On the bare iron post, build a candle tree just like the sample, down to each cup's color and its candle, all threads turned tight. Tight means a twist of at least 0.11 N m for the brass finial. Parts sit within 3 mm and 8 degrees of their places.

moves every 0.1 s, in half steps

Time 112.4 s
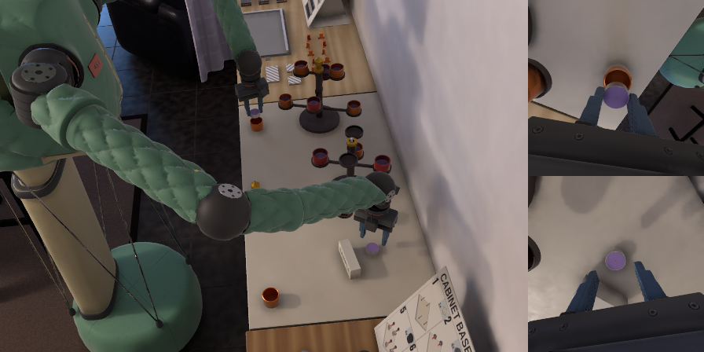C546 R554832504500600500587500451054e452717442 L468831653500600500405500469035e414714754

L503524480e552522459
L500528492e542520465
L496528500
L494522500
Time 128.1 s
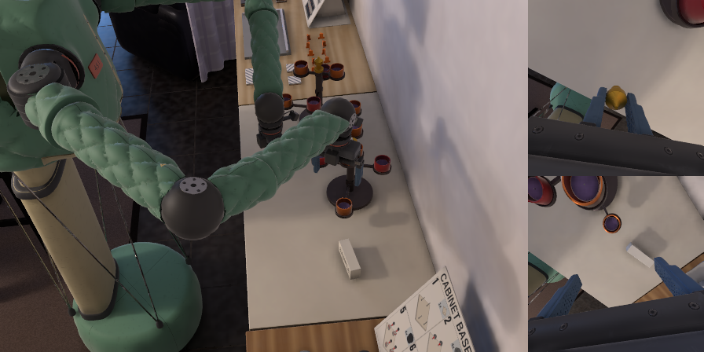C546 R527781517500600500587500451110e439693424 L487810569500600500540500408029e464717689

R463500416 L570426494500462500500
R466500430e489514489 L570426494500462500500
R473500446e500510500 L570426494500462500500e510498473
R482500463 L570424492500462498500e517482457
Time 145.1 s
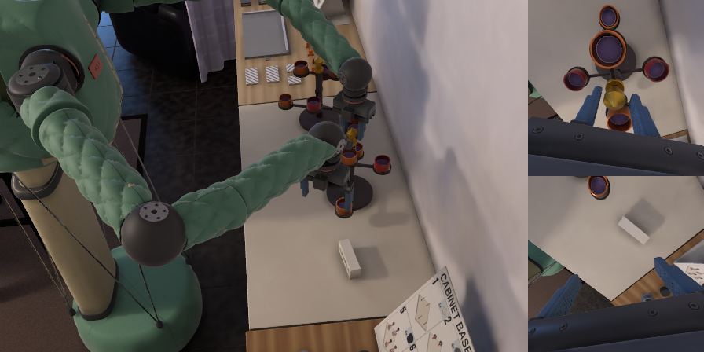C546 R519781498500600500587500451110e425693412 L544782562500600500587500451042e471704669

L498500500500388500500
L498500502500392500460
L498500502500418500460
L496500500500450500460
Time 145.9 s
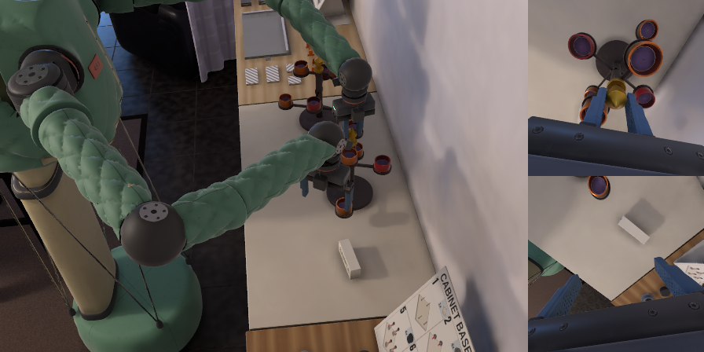C546 R519781498500600500587500451110e425693412 L544782562499600500598501522029e471705669

hold
hold
L500500500500546500500
L500500500500592500500
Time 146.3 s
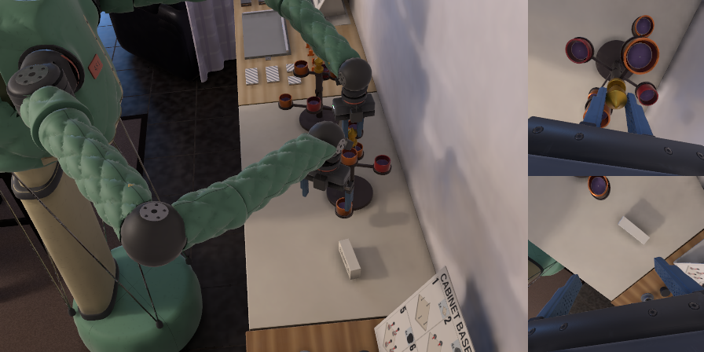C546 R519781498500600500587500451110e425693412 L543782562499600500600501502029e471705669

L500500500500612500500
L500500500498614500500
L502500500498614500500
L502500500500614500500
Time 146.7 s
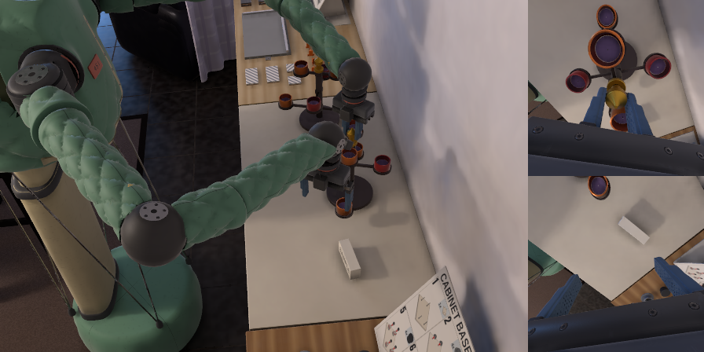C546 R519781498500600500587500451110e425693412 L543782562499600500578501438029e471705669

L502500500500618498500
L502500500500618498500
L502500500500614498500
L502500500498616500500
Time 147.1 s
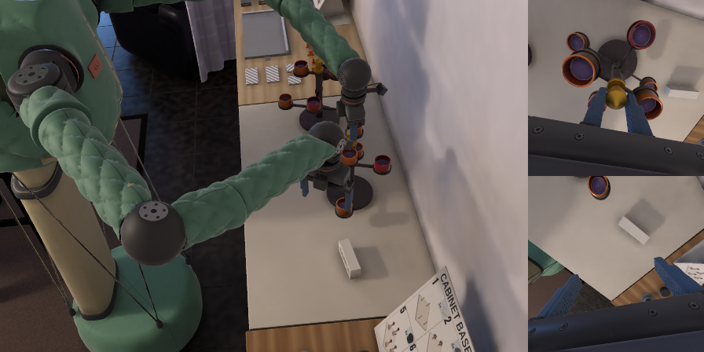C546 R519781498500600500587500451110e425693412 L543782562499600501507501400029e471705669

L502500500498614500500e509520449
L504500498498616498500
L502500498498616498500
L502500498498618498500
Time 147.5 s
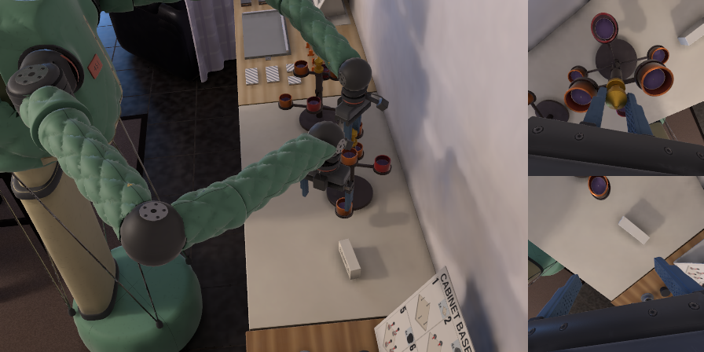C546 R519781498500600500587500451110e425693412 L543782562499600501433500425029e471703668

L502500498498618498500
L502498498498616500500
L502498498498614500500
L502498496498616500500
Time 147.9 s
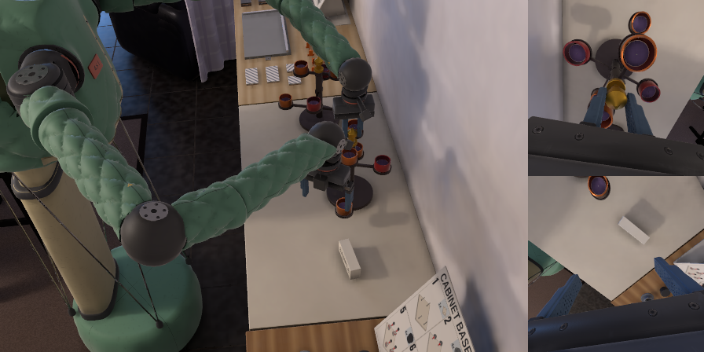C546 R519781498500600500587500451110e425693412 L544782562499600501400499508029e471703668

L500498498498616500500
L500498498498614500500
L500498498498616500500
L500498496498618500500
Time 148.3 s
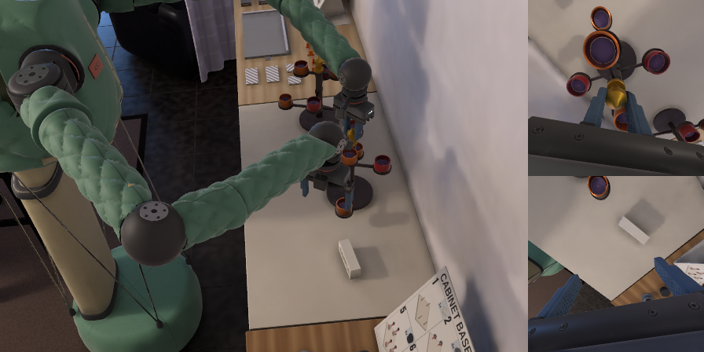C546 R519781498500600500587500451110e425693412 L544782562500600500437499578029e471703669

L500498498498618500500
L500498498500614500500
L500498498500614500500
L500498498498614500500
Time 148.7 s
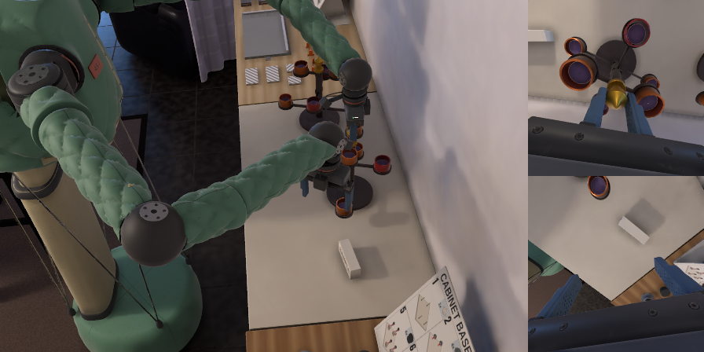C546 R519781498500600500587500451110e425693412 L544782562500600501513500599029e471703669

L500498498498616500500
L500498498498610500513
L500498500498584498500e507524453
L500498500498552498500
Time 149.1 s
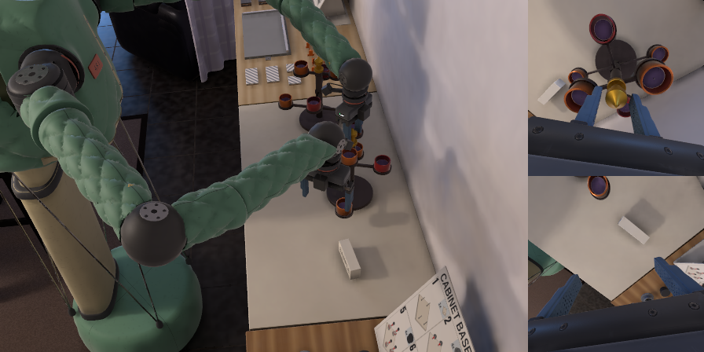C546 R519781498500600500587500451110e425693412 L544782562500600500572500570042e471703668

L498498500500526500500
L496500500
hold
hold
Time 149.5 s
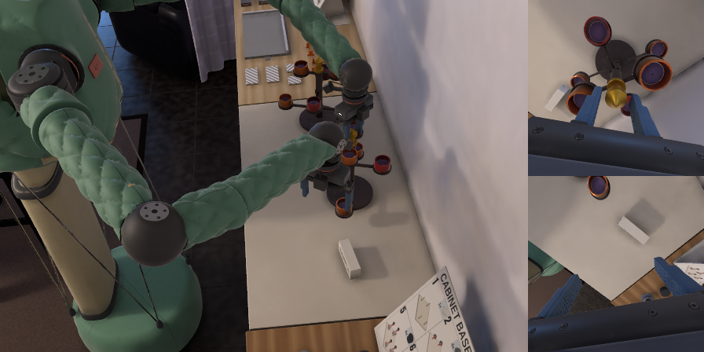C546 R519781498500600500587500451110e425693412 L544782562500600500577500564042e471702668

hold
hold
L498500500500454500500
L498500500500410500500
L498500500500388498500
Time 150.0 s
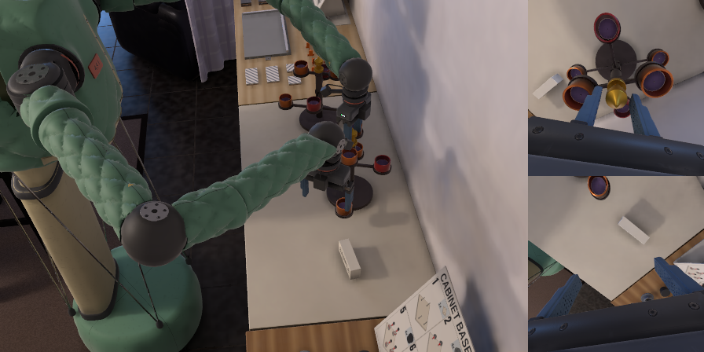C546 R519781498500600500587500451110e425693412 L544782562499600500562500578042e471702668

L498500502500386498500
L498498502500386500500
L498498502500388500500
L498500500500388500500
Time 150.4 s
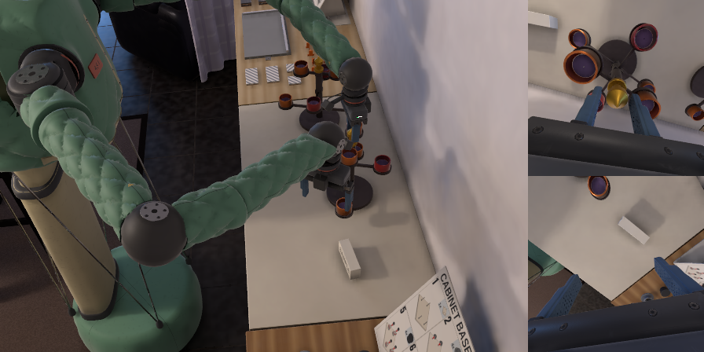C546 R519781498500600500587500451110e425693412 L544782562500600500475500597042e471703669

L498502500500388500500
L498500500500386500500e505526454
L496500500500386500500
L498498500500386498500
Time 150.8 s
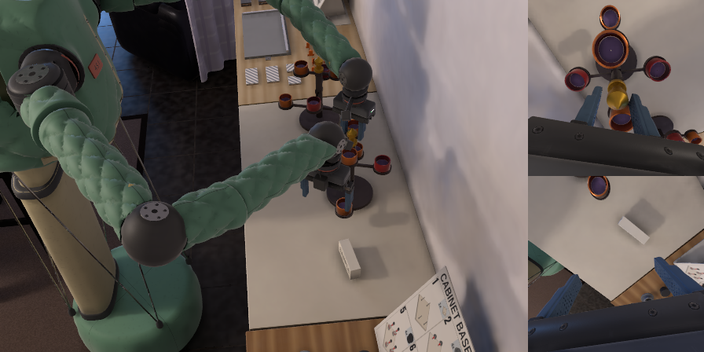C546 R519781498500600500587500451110e425693412 L544782562500600500413500549042e471703669

L498500500500386500500
L498500502500388500500
L498500502500386500500
L498500500500386500500
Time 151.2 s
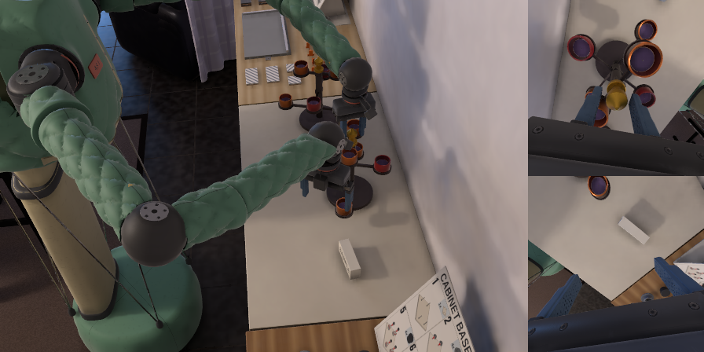C546 R519781498500600500587500451110e425693412 L544782562500600500405500470042e471703669

L498500500500388500500
L496500500502386500500
L496500502502388500500
L498500500500388498500
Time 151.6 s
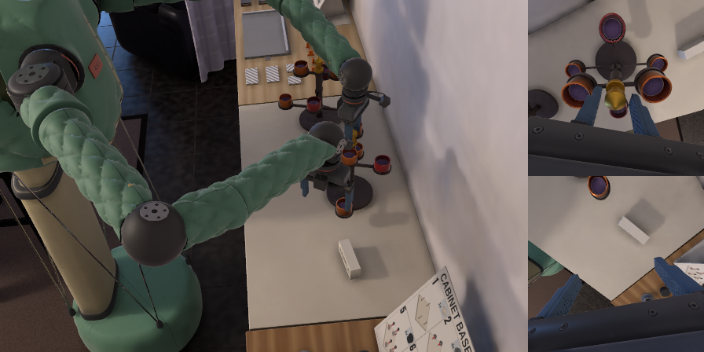C546 R519781498500600500587500451110e425693412 L544782562499600500456500410042e471704669

L498500500500388498500
L498500500500388500500e507526449
L498500500500386500500
L500498500500388500500
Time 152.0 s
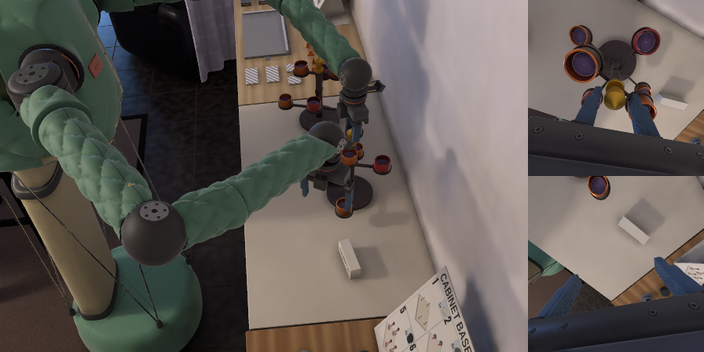C546 R519781498500600500587500451110e425693412 L544782562500600500534500406042e471704669

L498500500500386500500
L498500502500386500500
L496500502500386500500
L498500500500386500500
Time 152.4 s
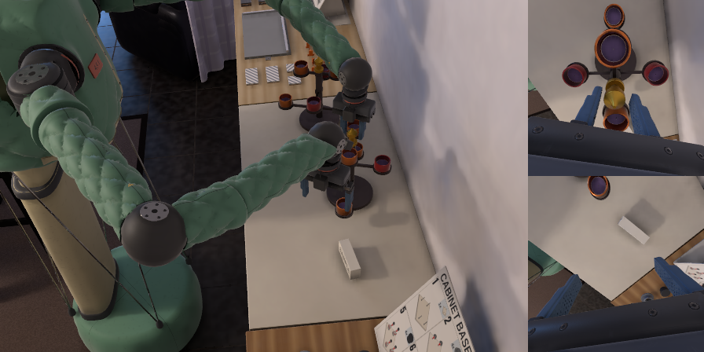C546 R519781498500600500587500451110e425693412 L544782562500600500592500461042e471705669

L498500500500394500460
L498500500500418500460
L498500500500450500461
L500500500500476500500
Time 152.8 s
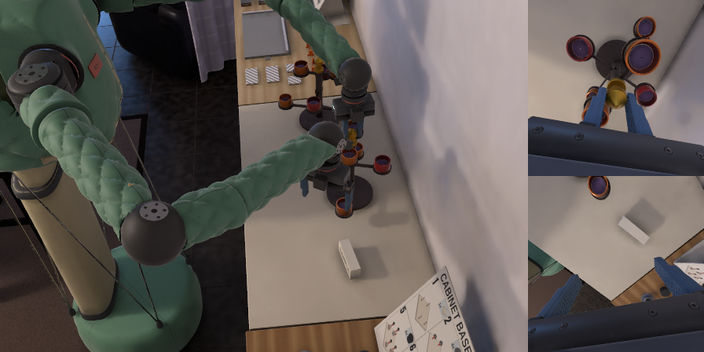C546 R519781498500600500587500451110e425693412 L544782562500600500598500519029e471705669

hold
hold
hold
hold
L500500500500546500500
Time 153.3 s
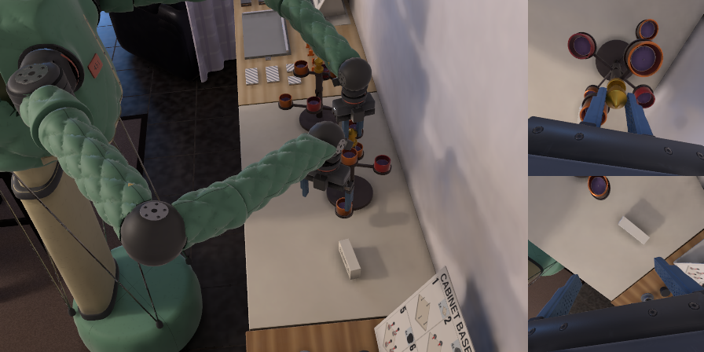C546 R519781498500600500587500451110e425693412 L544782562500600500597500522029e471705669

L500500500500592500500
L500500500500612500500
L500500500500616500500
L502500500500618500500
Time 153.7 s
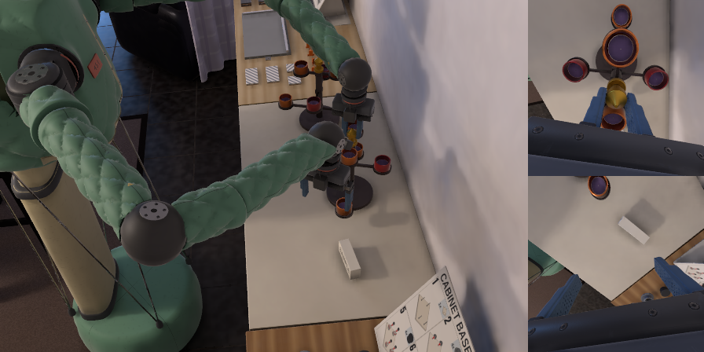C546 R519781498500600500587500451110e425693412 L543782562500600500589501454029e471705669

L502500500500616500500
L502500500500616500500
L502500500498614500500
L502500500498616500500e509520449
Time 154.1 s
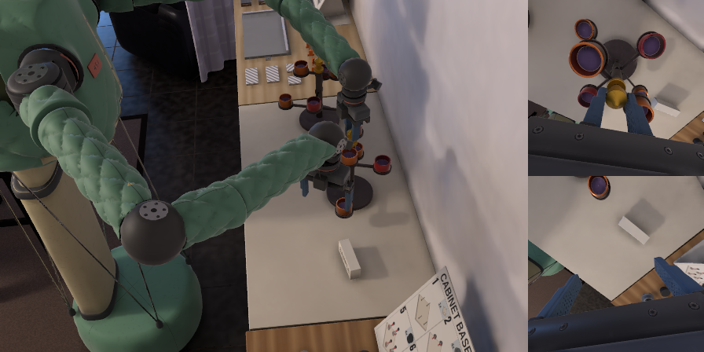C546 R519781498500600500587500451110e425693412 L543782562499600500528501404029e471705669

L502500500498618498500
L502500500498618498500
L502500498498616498500
L502500498498614498500
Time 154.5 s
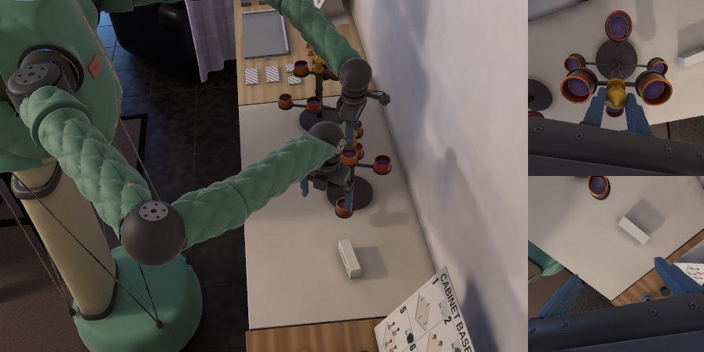C546 R519781498500600500587500451110e425693412 L543782562499600501449500414029e471703668

L502500498498616498500
L502500498498616498500
L502498498498618500500
L502498498498616500500
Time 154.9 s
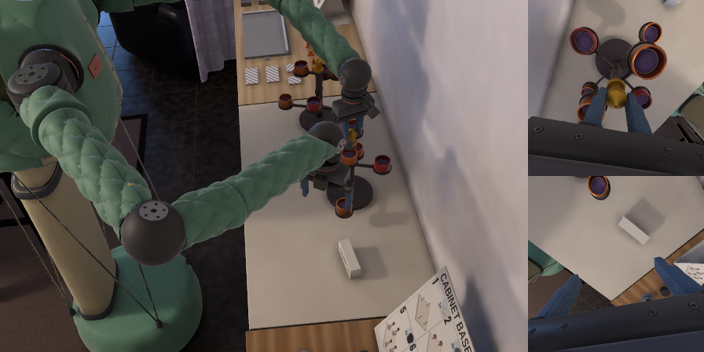C546 R519781498500600500587500451110e425693412 L543782562499600501402500478029e471703668

L502498496498616500500
L500498496498614500500
L500498498498616500500
L500498498498616500500
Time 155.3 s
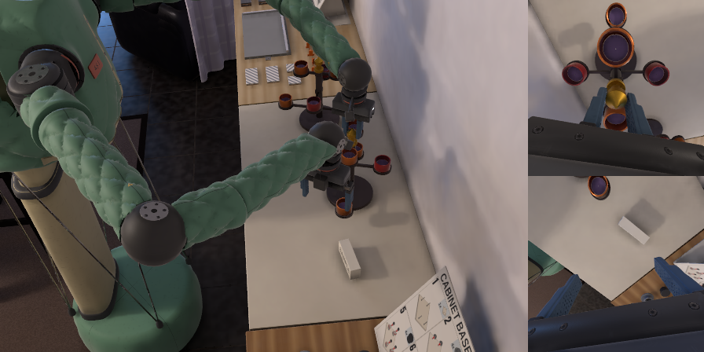C546 R519781499500600500587500451110e425693412 L544782562500600501416500555029e471703669

L500498498498618500500
L500498498498616500500
L500498498500616500500
L500498498500618500500
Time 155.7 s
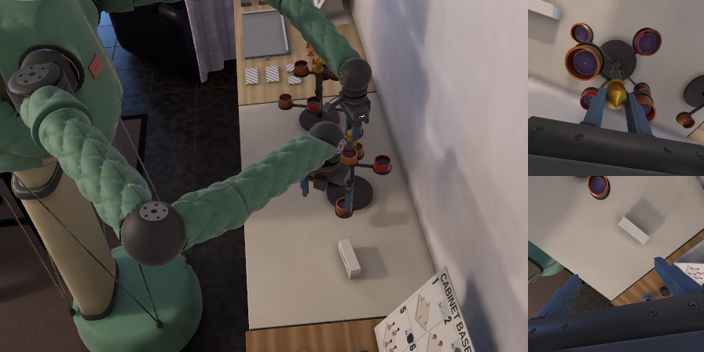C546 R519781498500600500587500451110e425693412 L544782562500600500482500598029e471703669

L500498498500616500500
L498498498500618500500
L498498498500610500513
L500498500500584500500
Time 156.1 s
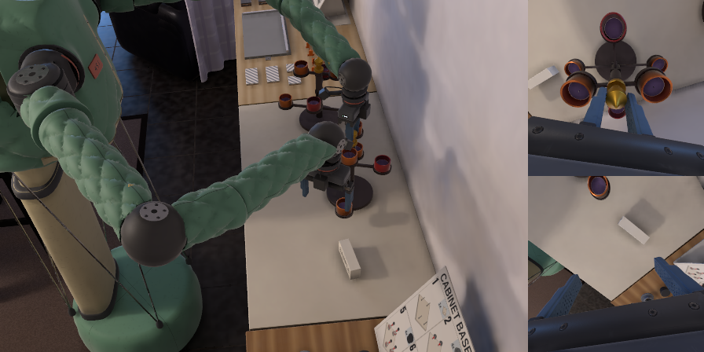C546 R519781498500600500587500451110e425693412 L544782562500600501558500582029e471703669

L500498500498554500500
L500498500498526500500
L498500500500510500500
hold
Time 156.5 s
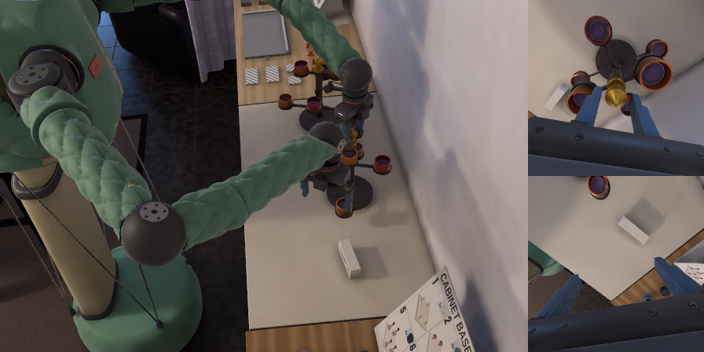C546 R519781498500600500587500451110e425693412 L544782562500600500576500565042e471703669

hold
hold
hold
L498500502500456500500e507524451
L498500502500410500500
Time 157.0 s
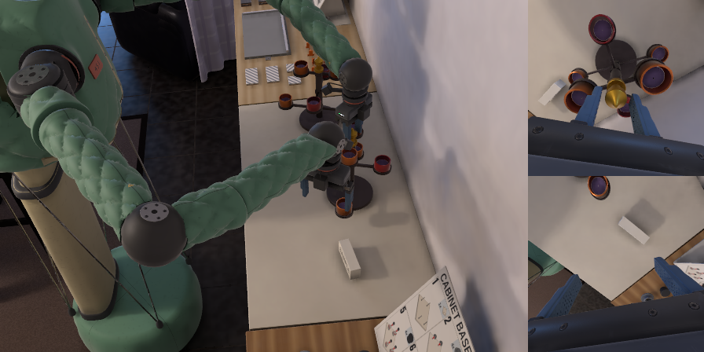C546 R519781498500600500587500451110e425693412 L544782562500600500562500578042e471703669

L498498500500388500500
L496498500500386500500
L498500500500388498500
L498500500500386498500
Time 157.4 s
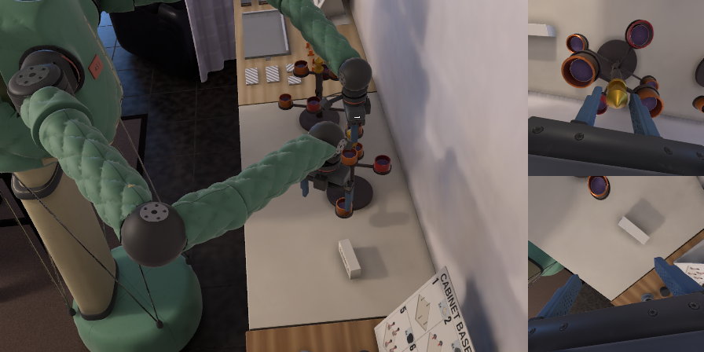C546 R519781498500600500587500451110e425693412 L544782562500600500486500599042e471702669

L498500500500388500500
L498500502500388500500
L498500502500388500500
L498500500500388500500
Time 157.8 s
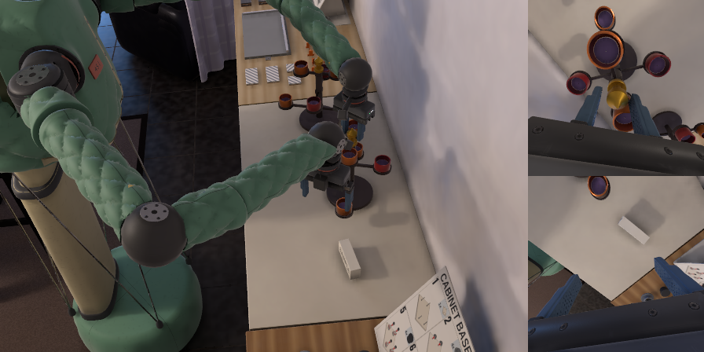C546 R519781498500600500587500451110e425693412 L544782562500600500419500559042e471703669

L498500500500388500500
L496500500500388500500
L496500502500388498500
L498500502500388498500
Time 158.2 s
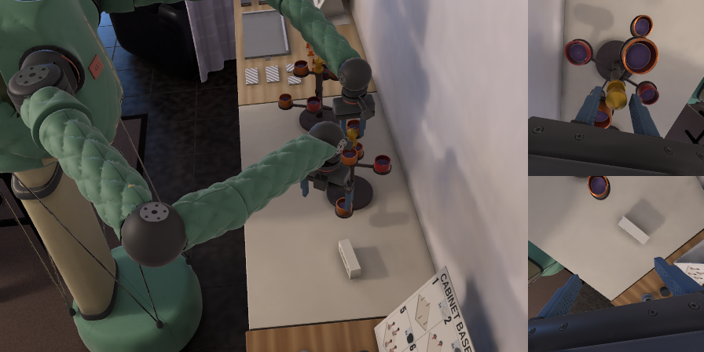C546 R519781498500600500587500451110e425693412 L544782562500600500402500482042e471704669

L498500500500386500500e507526449
L498500500500390500500
L498498500500388500500
L498500500500388500500
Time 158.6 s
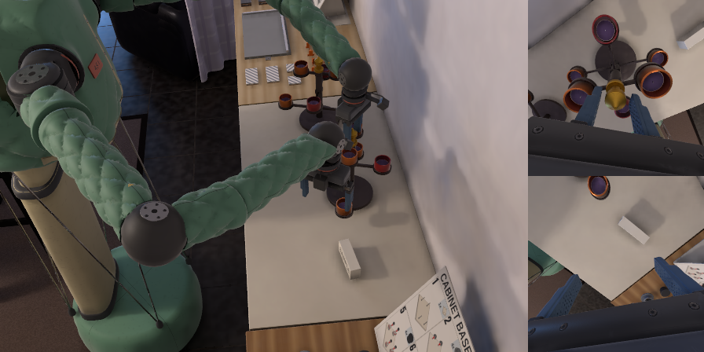C546 R519781498500600500587500451110e425693412 L544782562500600500444500417042e471703669

L498500500500386500500
L498500500500386500500
L498500502500388500500
L498500502502388500500
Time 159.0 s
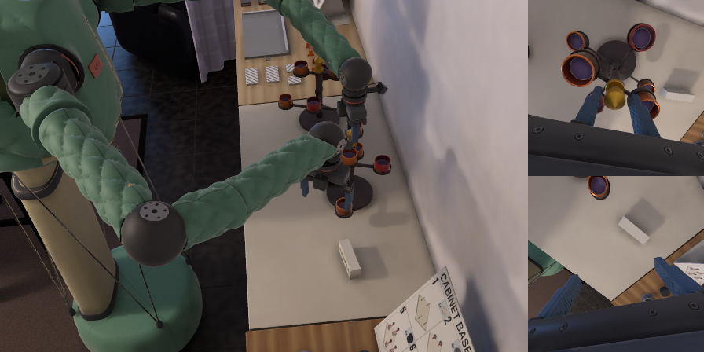C546 R519781498500600500587500451110e425693412 L544782562500600500512500401042e471704669

L498500500502386500500
L498500500500386500500
L498500500500388498500
L498500500500390500500e505526454
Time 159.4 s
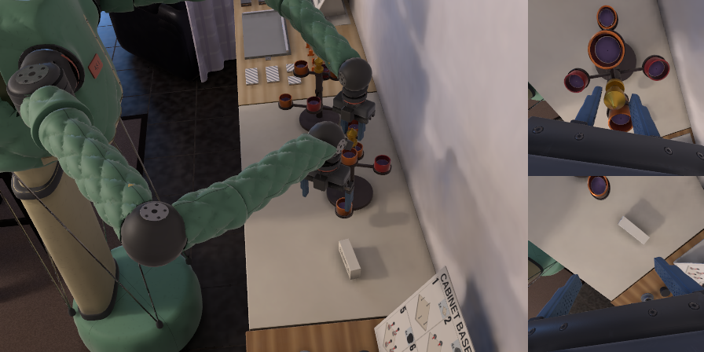C546 R519781498500600500587500451110e425693412 L544782562500600500586500448042e471705669

L498498500500388500500
L498498502500392500460
L498500500500418500460
L498502500500450500460
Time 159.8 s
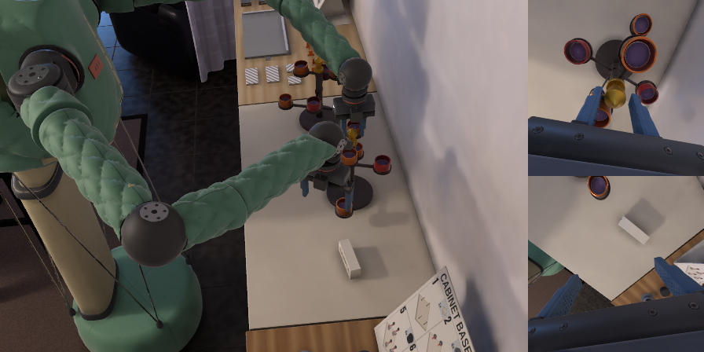C546 R519781498500600500587500451110e425693412 L544782562500600500599500512031e471704669

L498500500500476500460
hold
hold
hold
hold
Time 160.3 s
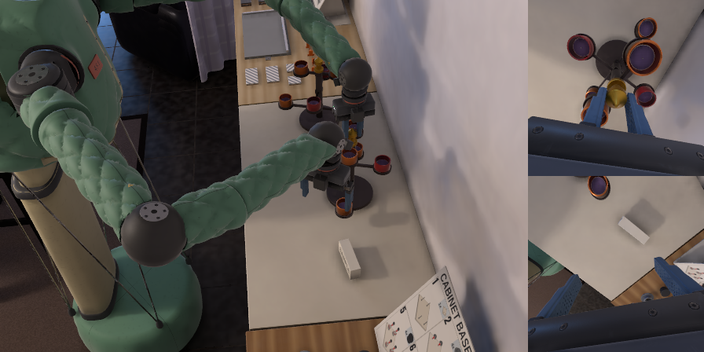C546 R519781498500600500587500451110e425693412 L544782562499600500598501518029e471705669

L500500502500546498500
L500500502500590498500
L500500502500614500500
L500500502500614500500
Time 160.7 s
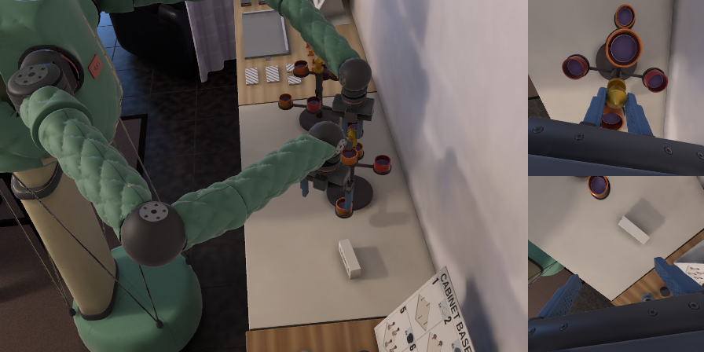C546 R519781498500600500587500451110e425693412 L543782562499600500591501460029e471705669

L502500502500616500500
L502500502500614500500
L502500502500614498500
L502500500500614498500
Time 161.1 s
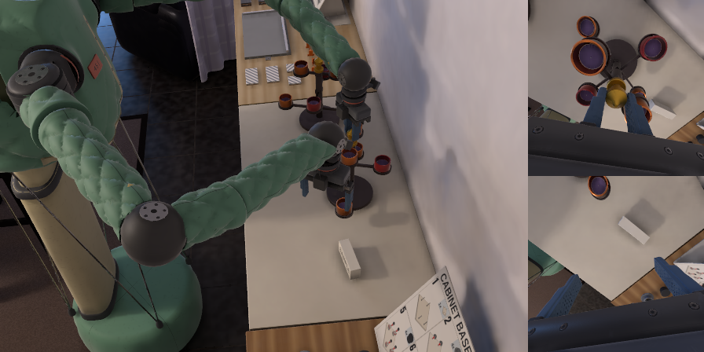C546 R519781498500600500587500451110e425693412 L543782562499600500534501406029e471704669

L504500500500614498500
L504500500498614498500
L502500500498616498500
L502500500498616498500
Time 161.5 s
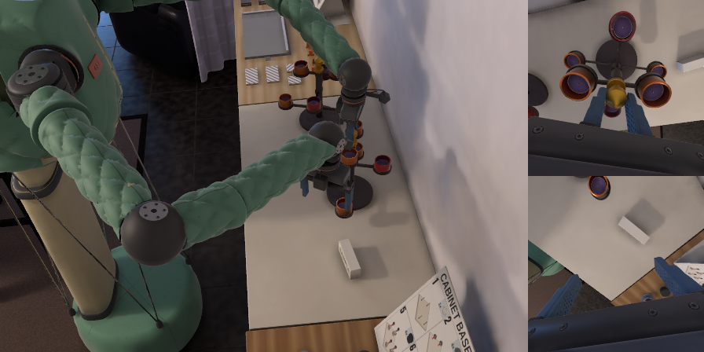C546 R519781499500600500587500451110e425693412 L543782562499600501456500410029e471704669

L504500498498614500500
L504500498498616500500
L502500498498614498500
L500500498498614498500e505522458
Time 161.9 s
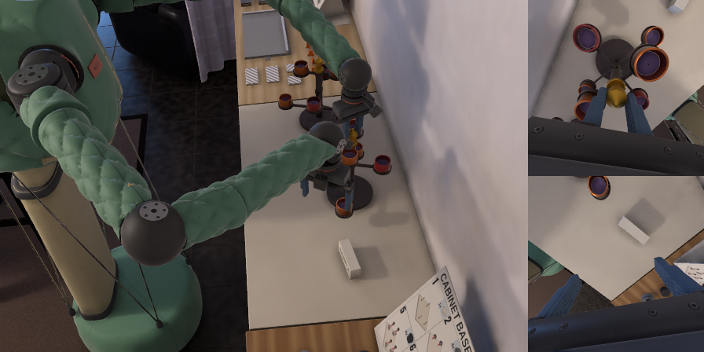C546 R519781498500600500587500451110e425693412 L543782562500600501405500470029e471704669

L500500498498616500500
L502498496498614500500
L500498496498614500500
L500498496498618500500
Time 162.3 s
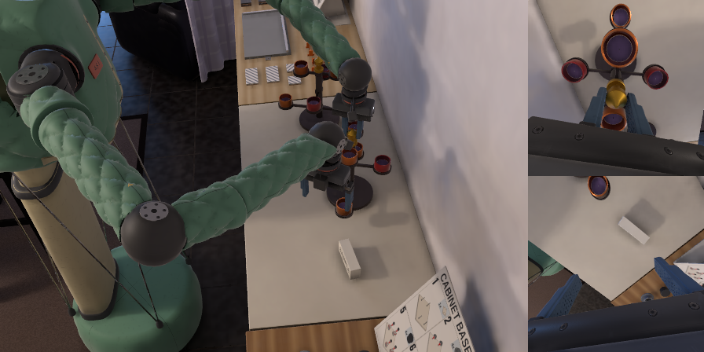C546 R519781498500600500587500451110e425693412 L543782562500600500412500547029e471703669

L500498498498616500500
L502498500498616500500
L502498500498618498500
L502500500498616498500
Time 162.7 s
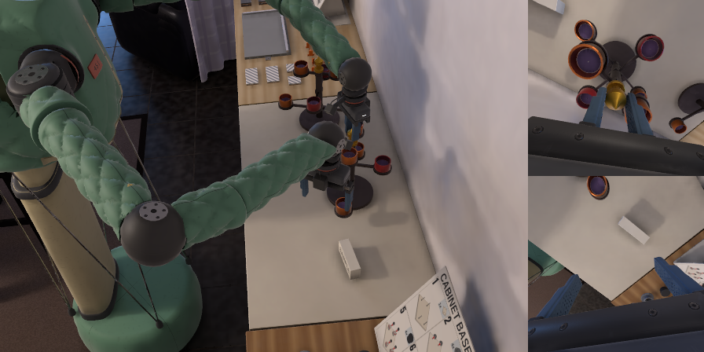C546 R519781499500600500587500451110e425693412 L544782562500600500473500596030e471703669

L502500498500618498500
L500500496500616500500
L498500496500614500500
L496498496498612500500
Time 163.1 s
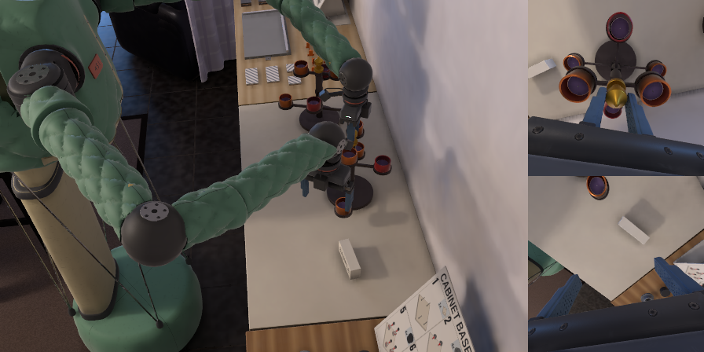C546 R519781498500600500587500451110e425693412 L544782562500600501550499587030e471703668

L496498498498586500500
L496498498498556500500
L496498498500528500500
L496498500500512500500
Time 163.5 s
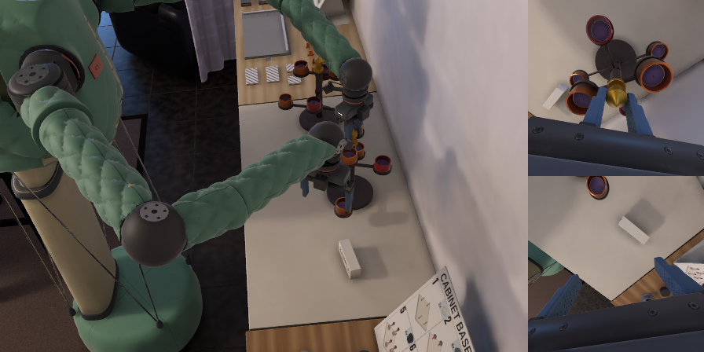C546 R519781498500600500587500451110e424693412 L544782562500600500575500566029e471703669

hold
hold
L496498500500502500518
hold
hold
